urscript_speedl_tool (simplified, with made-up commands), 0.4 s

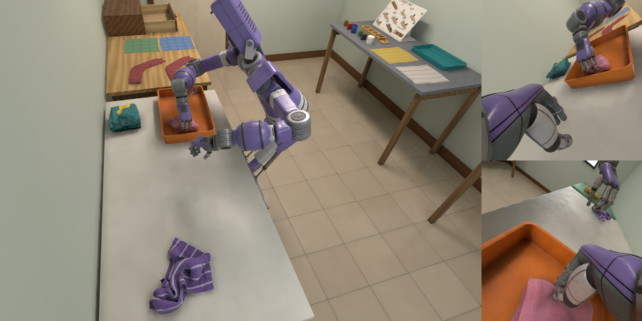R -233 995 1221, -2 100 7, 28 7 -96, 0, tips 15 34 125, 21 49 125, 3 49 127, -12 47 121. L -129 913 933, -15 98 10, 82 18 -54, 25, tips 14 -27 125, 21 -67 125, 4 -67 125, -13 -68 122. Base. Camera 1034, 4 71 70, 100 -5 0

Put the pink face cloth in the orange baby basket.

right: speedl(in_tool([0.007, 0.008, 0.002, 0.07, 0.01, 0.00]), a=5)
right: rq_move(255)
right: set_thumb([0.000, 0.000, 0.000])
right: set_index([0.000, 0.000, 0.000])
right: set_middle([0.000, 0.000, 0.000])
right: set_ring([0.000, 0.000, 0.000])
left: speedl(in_tool([0.000, 0.000, 0.000, 0.00, 0.00, 0.00]), a=5)
left: rq_move(187)
left: set_thumb([0.000, 0.000, 0.000])
left: set_index([0.000, 0.000, 0.000])
left: set_middle([0.000, 0.000, 0.000])
left: set_ring([0.000, 0.000, 0.000])
set_base([0.000, 0.000, 0.000])
